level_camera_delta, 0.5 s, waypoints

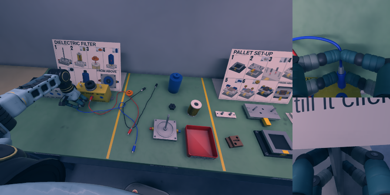R 732 355 -230, 98 2 -21, -19 52 -83, 0, tips 19 -9 130, 19 4 131, -19 7 130, -19 -5 131. L -394 629 430, 4 100 -9, -99 5 11, 0, tips 19 5 110, 19 -7 110, -19 -12 108, -19 13 108. Base. Camera 664, 0 79 62, 100 0 0

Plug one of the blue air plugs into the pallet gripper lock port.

R500498499501500498500t501524486i500476485m500464471r501527482 L500496506500502499500t500493495i500510493m500506496r500494496 B500499500
